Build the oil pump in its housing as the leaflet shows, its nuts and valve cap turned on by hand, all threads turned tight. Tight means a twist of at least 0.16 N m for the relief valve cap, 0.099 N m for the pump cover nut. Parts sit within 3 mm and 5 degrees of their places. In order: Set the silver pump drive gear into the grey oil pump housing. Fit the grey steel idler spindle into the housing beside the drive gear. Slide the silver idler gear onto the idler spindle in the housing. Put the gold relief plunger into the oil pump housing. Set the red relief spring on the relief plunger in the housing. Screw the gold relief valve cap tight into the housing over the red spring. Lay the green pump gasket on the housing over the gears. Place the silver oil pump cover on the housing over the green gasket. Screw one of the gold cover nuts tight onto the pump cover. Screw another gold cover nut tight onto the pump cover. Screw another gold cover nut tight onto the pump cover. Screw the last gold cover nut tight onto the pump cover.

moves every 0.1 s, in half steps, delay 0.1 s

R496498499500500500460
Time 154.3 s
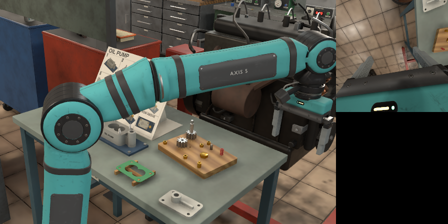C526 R585623455500600500430500572110

R495494507500500498460
R489488517502498498460
R478492541505496495460
R461506571510494489462
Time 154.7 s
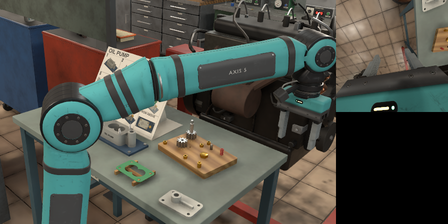C526 R585622457500600500430500571059

R446526601514490486500
R435538622519488483500
R431548631521488483500
R431550637521488483500
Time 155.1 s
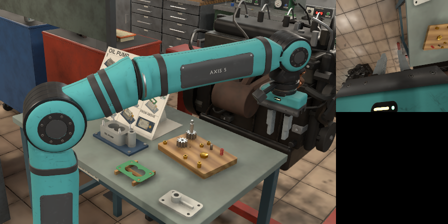C526 R576627474508599508426500567031

R429552637521488483500
R429552637521486483500
R429552637523486483500
R429552637525486484500
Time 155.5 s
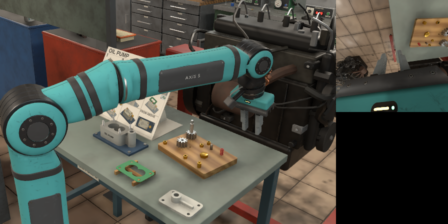C526 R565636496516597520421501562031

R431552637525488484500
R429552637524488486500
R431554637524486486500
R429554637524486486500
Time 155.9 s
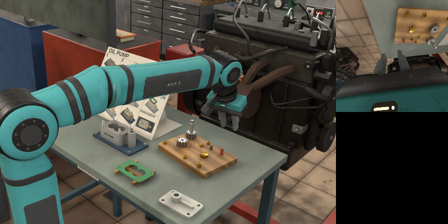C526 R553646520523591534417500556031

R429552637524486486500
R429552637524486486500
R431552637526486488500
R431552637526486488500
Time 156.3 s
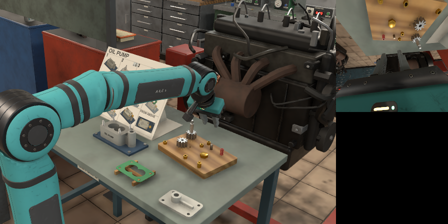C526 R542655543527584547413501549031

R431554631526488490500
R437554622524488489500
R449552597520490491500
R466544566
